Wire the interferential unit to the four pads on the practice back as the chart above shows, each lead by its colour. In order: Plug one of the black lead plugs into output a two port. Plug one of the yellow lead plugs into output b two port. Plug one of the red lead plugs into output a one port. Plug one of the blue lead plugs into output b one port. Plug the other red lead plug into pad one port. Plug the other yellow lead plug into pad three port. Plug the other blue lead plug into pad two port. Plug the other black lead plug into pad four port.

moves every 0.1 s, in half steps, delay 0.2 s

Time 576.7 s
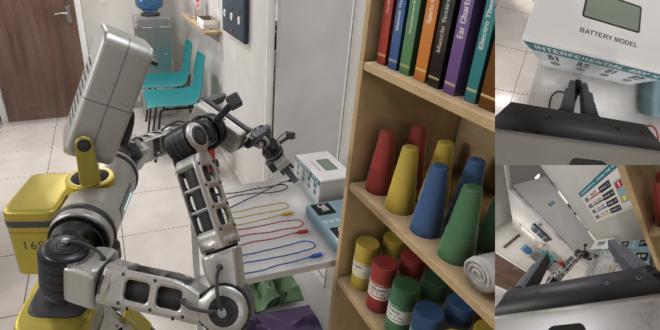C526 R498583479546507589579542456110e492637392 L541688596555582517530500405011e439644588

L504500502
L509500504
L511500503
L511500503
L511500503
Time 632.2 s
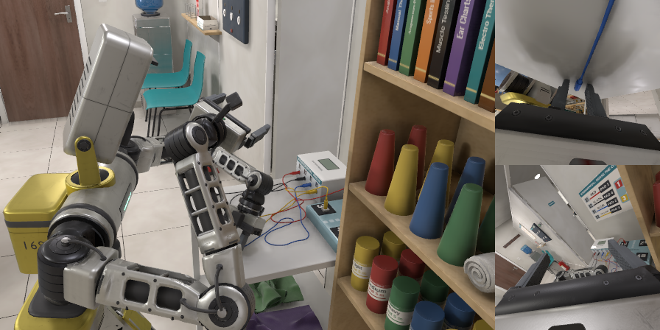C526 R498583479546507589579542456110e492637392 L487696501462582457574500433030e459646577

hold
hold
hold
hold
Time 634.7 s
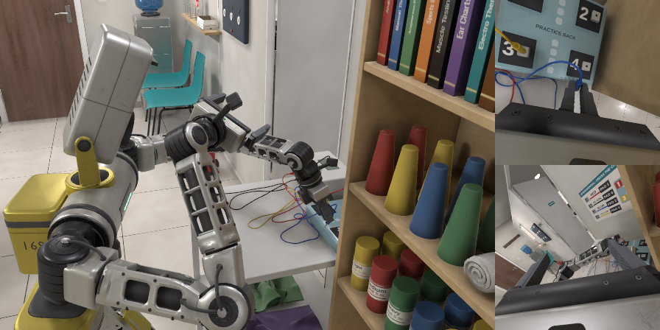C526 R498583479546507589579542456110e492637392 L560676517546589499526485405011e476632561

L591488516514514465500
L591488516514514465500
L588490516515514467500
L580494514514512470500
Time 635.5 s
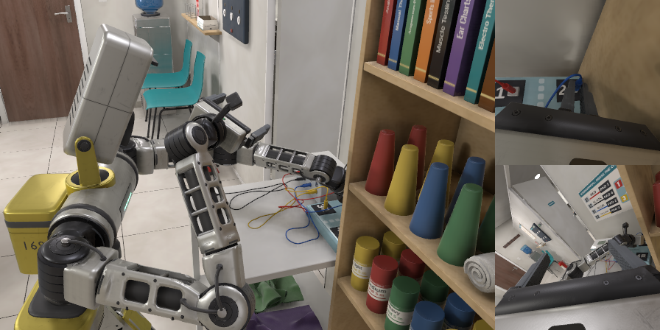C526 R498583479546507588579542456110e492637392 L595672523579561503504499400011e484636547

L504520502
L501512497
hold
L500502500
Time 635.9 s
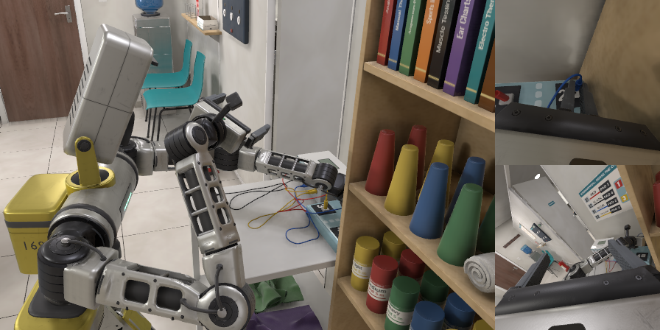C526 R498583479546507589579542456110e492637392 L598676523582558502502500400011e484639544

hold
hold
hold
hold
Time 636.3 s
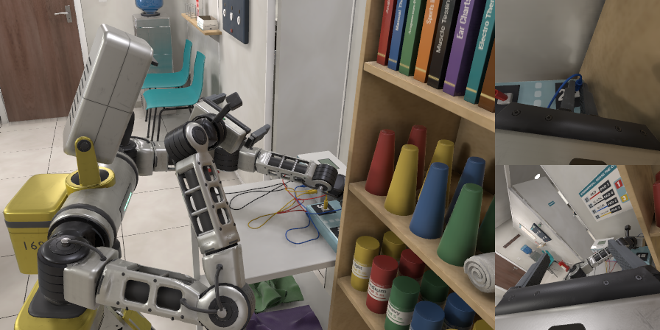C526 R498583479546507589579542456110e492637392 L598677523582558502502500400011e484639544

L500502500
L500506500
L500510500
L500512500
L500512500
L500512500
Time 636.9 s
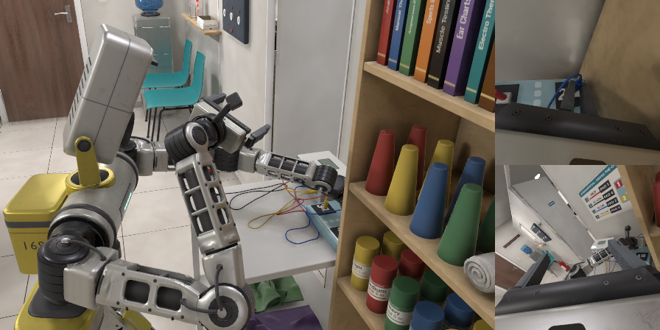C526 R498583479546507589579542456110e492637392 L598678523582558502502500400011e484640544

L500514500
L498516501
L498518501
L498522501
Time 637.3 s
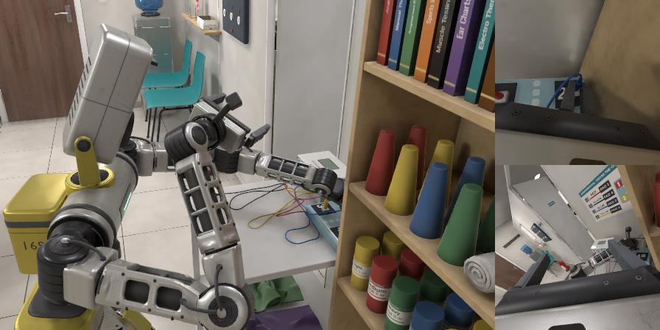C526 R498583479546507589579542456110e492637392 L598680523582557502502500400011e484641544

L498520501
L498524501
L498530501
L498534501
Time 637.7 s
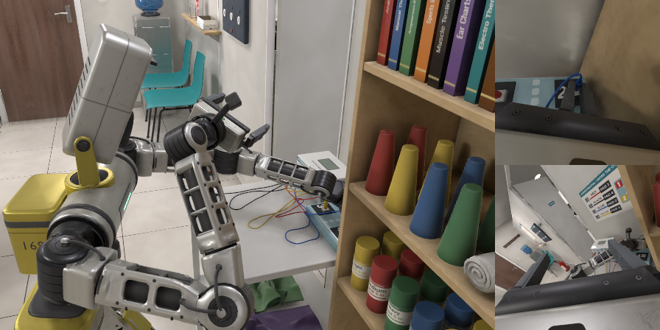C526 R498583479546507589579542456110e492637392 L598681523583556502502500400011e484642543

L498536501
L498534501
hold
hold
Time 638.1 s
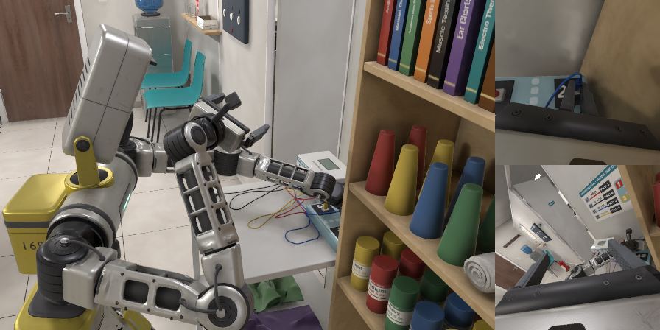C526 R498583479546507589579542456110e492637392 L598682523583555502502500400011e484642543

hold
L498518501
L498506501500500507515
L498502501
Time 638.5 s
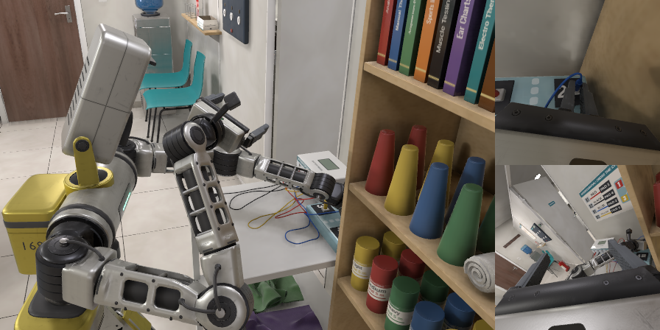C526 R498583479546507589579542456110e492637392 L598682523583555502502500400011e484643543

hold
hold
L497496499
L490486499
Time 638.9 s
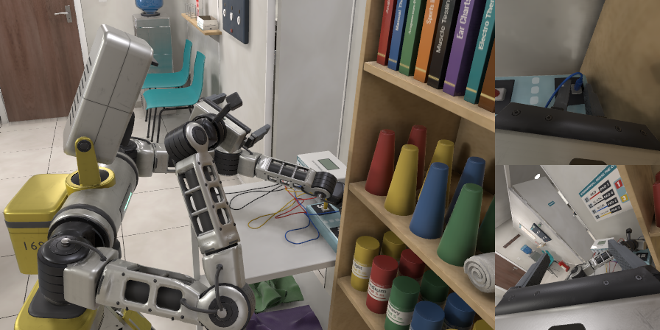C526 R498583479546507589579542456110e492637392 L598682523582557502502500400026e484642543

L479472501e488480534
L465454501e481472549
L450440503499498503500e475464561
L430436513498498508500
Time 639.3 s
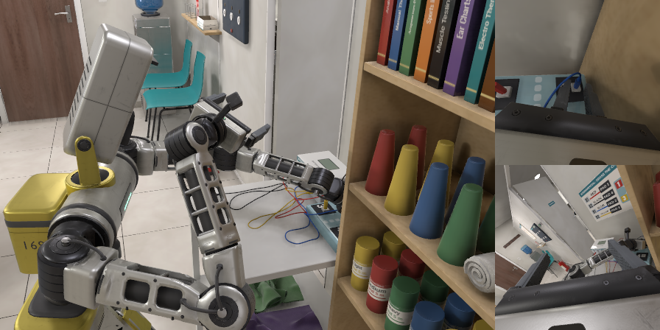C526 R498583479546507589579542456110e492636392 L595678523582557502502500400026e483640547

L417442529497498518504
L409454543495496527500
L405470552494496535500
L403478556493496538500
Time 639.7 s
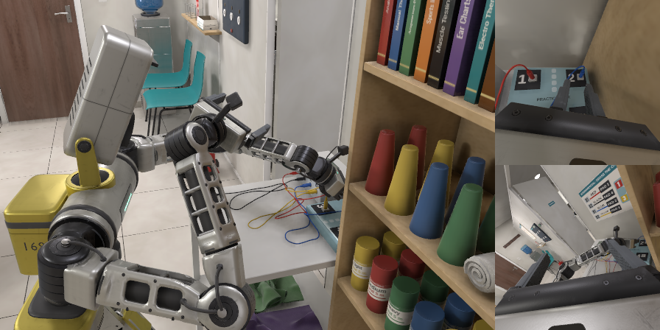C526 R498583479546507589579542456110e492637392 L579665527577564502504499400030e476632561

L402480559494494539500
L402484559494494539500
L403492556494494539500
L405506555492494540500
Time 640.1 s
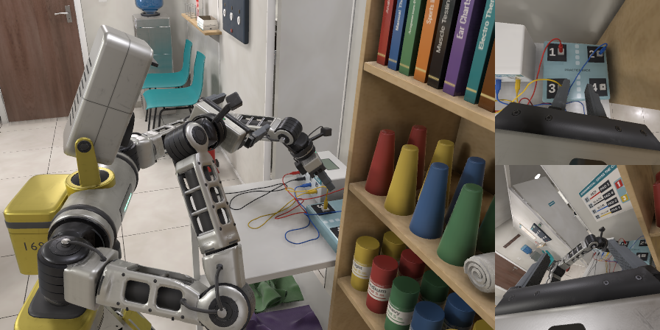C526 R498583479546507589579542456110e492637392 L558660539557582502509496401030e466627573

L408514553492496540500
L410522552492496540500
L412524551494494539500e463498523
L412526551494494539500e468500520
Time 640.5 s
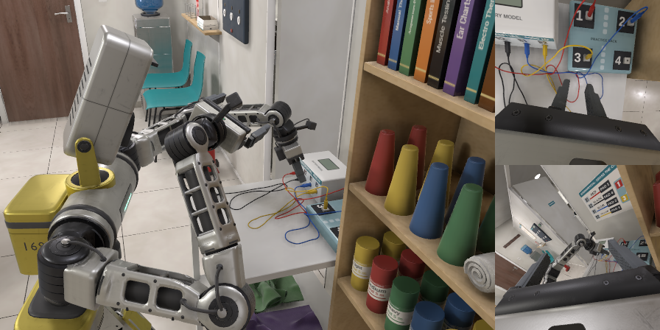C526 R498583479546507589579542456110e492637392 L538662551532595499514494401030e457625580

L412526551494494539500e467500519
L412526551492494540500
L412524551491494539500
L410524549493496538500
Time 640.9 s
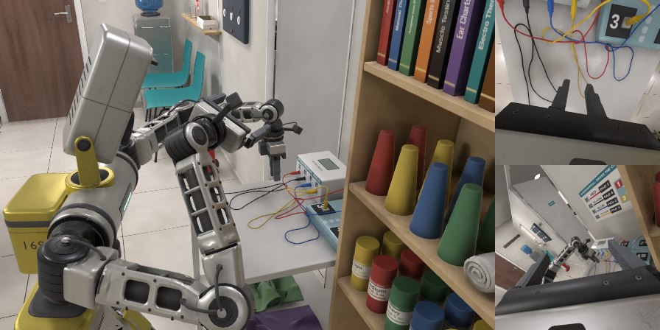C526 R498583479546507589579542456110e492637392 L519667562505600495521494402030e449625584

L412522551494494539500
L412520551494494539500
L413520550493494538500
L422520545495496534500
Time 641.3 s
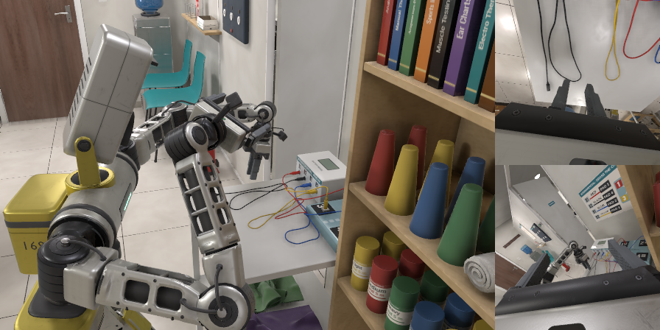C526 R498583479546507589579542456110e492637392 L500672572477597489526495404030e442627588

Re500498500 L430518539496496531500e478488507
L431518534496496528500e477478505
L431522525496496524500e473482505
L436528514496498519500e471496506
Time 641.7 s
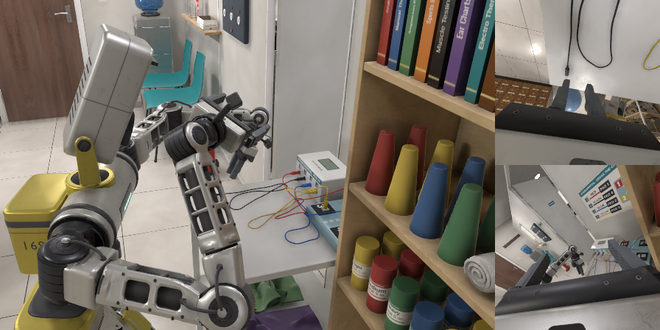C526 R498583479546507589579542456110e492637392 L483676582455588484531498405030e436628590

L453528501
L470524493500500504500
L480518491
L490510495
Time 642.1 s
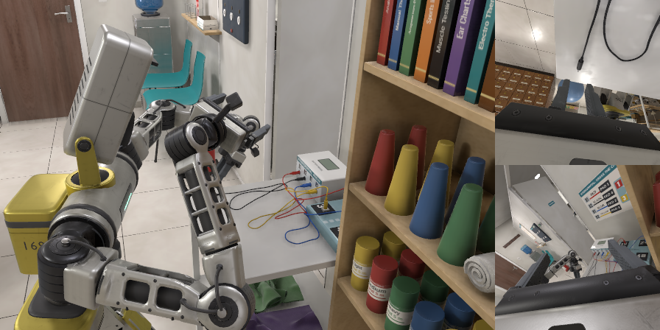C526 R498583479546507589579542456110e492637392 L471682584446582481532499405030e430626591

L496504498
L499502498
hold
hold
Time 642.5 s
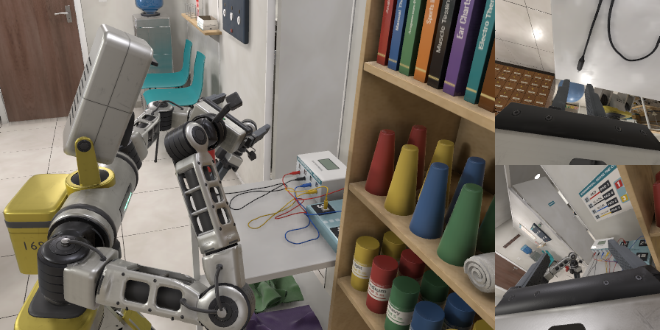C526 R498583479546507589579542456110e492636392 L469684583445582482532500405030e428627592

L500514500
L498530501500498500500
L498544501
L500546500
L500540500
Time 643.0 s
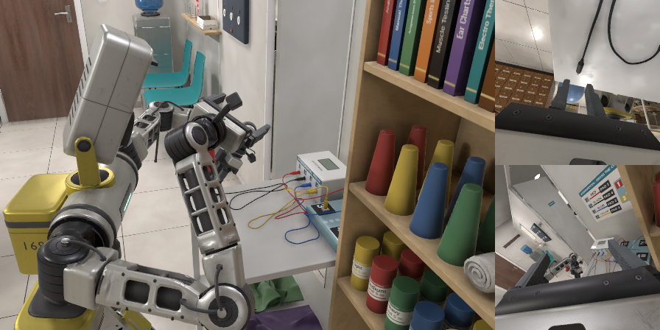C526 R498583479546507589579542456110e492637392 L469687582445582481532500405030e428628592

L500530500
L500516500
L500506500
L500502500
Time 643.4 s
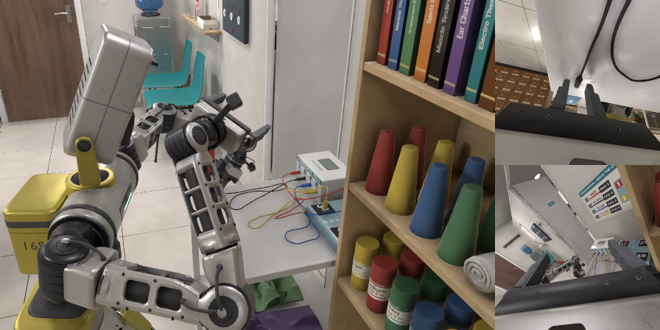C526 R498583479546507589579542456110e492637392 L469695583445582481533500406030e430629591

L500502500500498500500
L500500500500498500470
hold
hold
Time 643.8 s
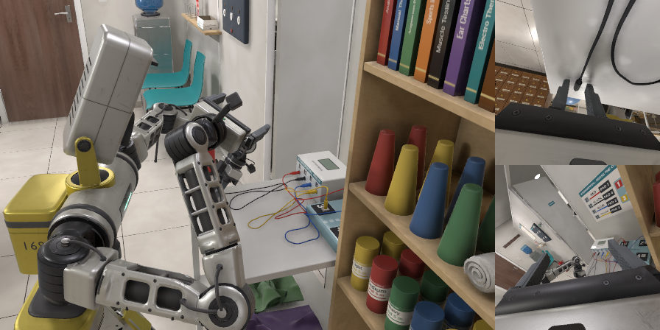C526 R498583479546507589579542456110e492637392 L469696583446582481533500406030e430629591

hold
hold
hold
L504484500501502494500
L511466495503502489500
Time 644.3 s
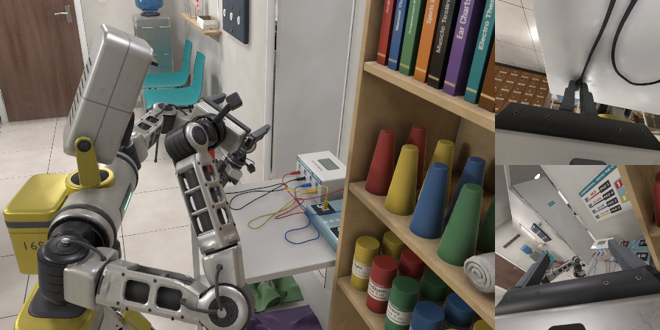C526 R498583479546507589579542456110e492637392 L469696583446582481534500406010e430629591

L520448487503504482500
L532438480503504475500
L552446467504506469500
L570464454505506464500
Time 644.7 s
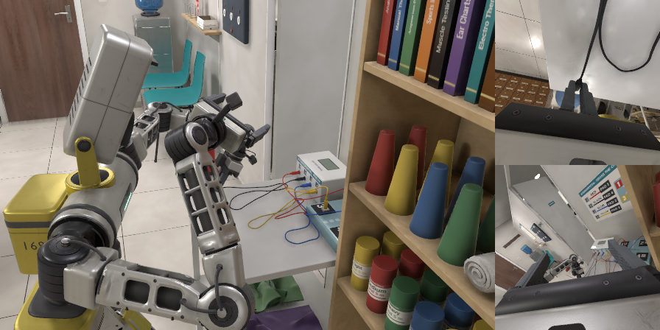C526 R498583479546507589579542456110e492637392 L472688581454587484531498405010e427628592

L584482445505508464500
L589490439505506464500e531480492
L593494437504506462500
L591492438506506461500
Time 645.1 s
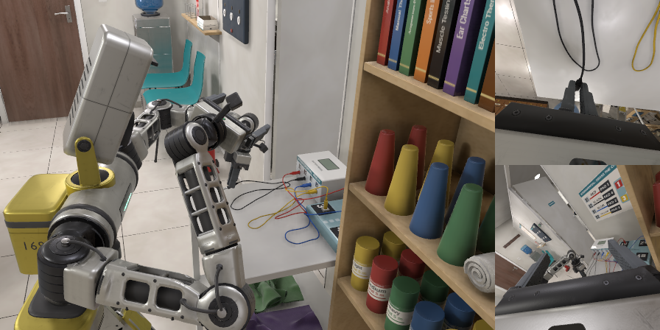C526 R498583479546507589579542456110e492637392 L488681571478597489525495403010e428626592

L591494438506508461500
L591492438506508461500
L594490439504508462500
L593490437504506462500e548488479
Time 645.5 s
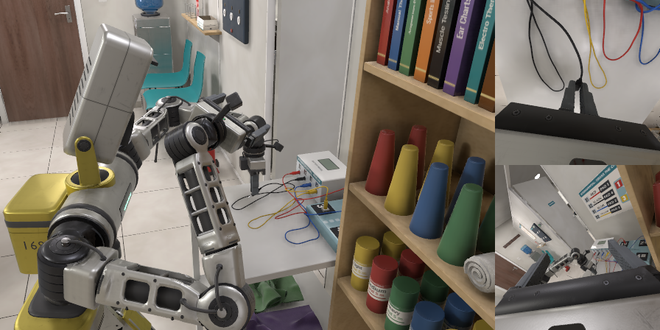C526 R498583479546507589579542456110e492636392 L508679557505600494519493402010e437623589

L593490437506506461500e547488477
L591490438505508459500e544490477
L591490438506508461500e547494473
L591490438506506461500e551498468
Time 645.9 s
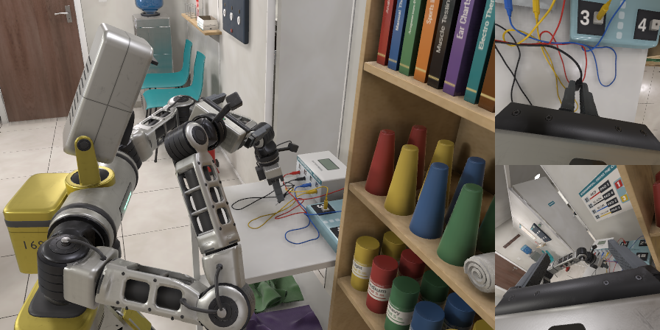C526 R498583479546507589579542456110e492636392 L528677544533594497512493401010e448620585

L591488438506506461500e551502465
L591486438504508462500e554500459
L589486439504508462500
L588488440506506461500
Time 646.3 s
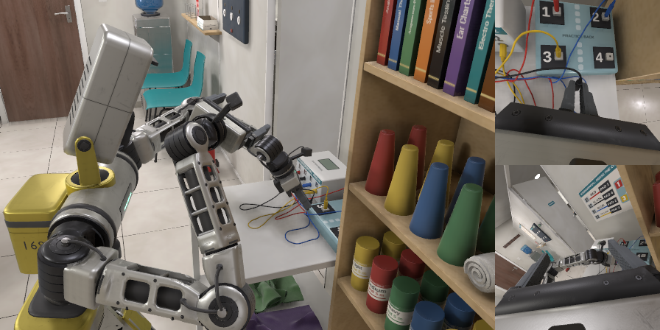C526 R498583479546507589579542456110e492636392 L547674530558582499505495400010e459619578

L579490445506506465500
L567496453505506471500
L549510469503504479500
L529522482500500486500
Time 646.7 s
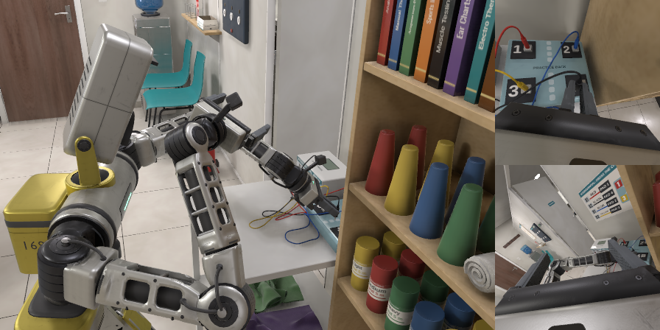C526 R498583479546507588579542456110e492636392 L565672518576564498498499400010e470622568

L513524494500500493500
L504520500
hold
L499506503
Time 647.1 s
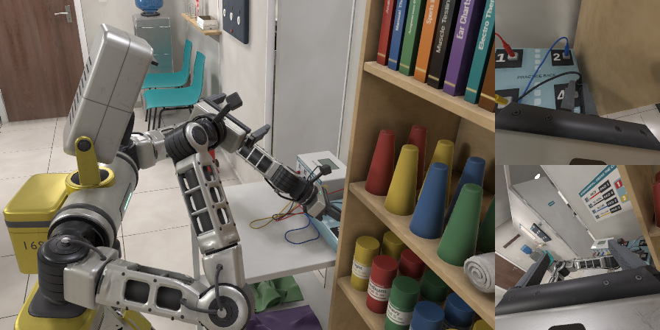C526 R498583479546507589579542456110e492636392 L570676514582558497497500400010e474627564

hold
hold
L500500500
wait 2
L500504500
L500508500e504498495
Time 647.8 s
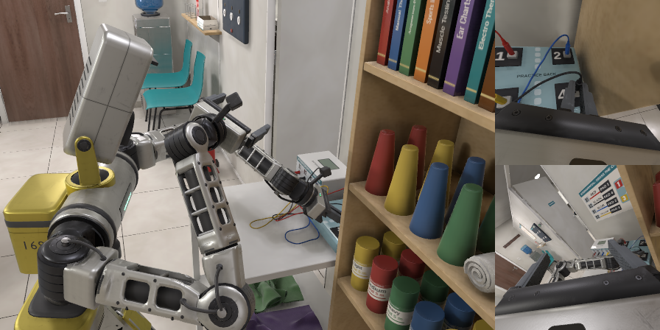C526 R498583479546507589579542456110e492636392 L570677514582558498497500400010e474627564

L500512500
L499510498
L499514498
L500512500
